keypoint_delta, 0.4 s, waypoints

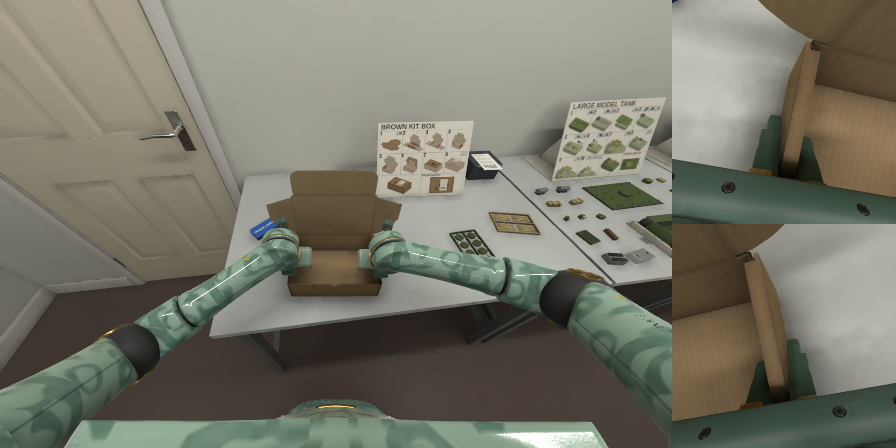R 111 577 352, -1 90 43, 100 1 0, 9. L -119 576 359, -1 91 42, 100 1 0, 10. Base. Head 0 49. Camera 1401, 0 75 66, 100 0 0

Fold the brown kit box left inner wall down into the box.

R500505499504499503495499503 L500516499494500502503499502 B500500500
